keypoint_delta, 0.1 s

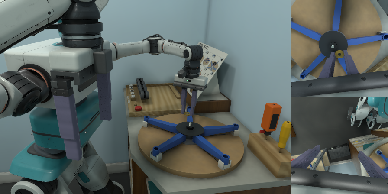R -104 227 367, 0 100 0, 22 0 98, 128. L 188 433 859, 0 100 1, -87 -1 49, 28. Base. Camera 1350, 0 39 92, 100 0 0

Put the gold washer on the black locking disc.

R500500500500500500500500500 L508518475526500484477500512 B500500500
